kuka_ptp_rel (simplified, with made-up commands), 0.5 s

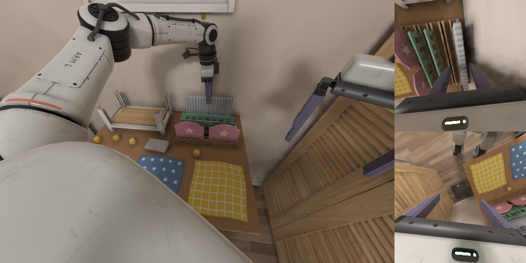R joints 113 21 -87 90 -68 101 -108, 431 -61 253, 0 1 -100, 0 100 1, 128. L joints -67 142 55 59 115 -74 -44, 622 359 135, 15 -2 -99, 84 53 12, 59. Torso joints 393. Base. Head 38 45. Camera 134 50 476, 55 43 -71, 62 -79 0

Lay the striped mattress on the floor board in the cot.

L: PTP_REL {A1 0.45, A2 -0.86, A3 -5.51, A4 2.81, A5 3.90, A6 6.94, A7 -0.51}
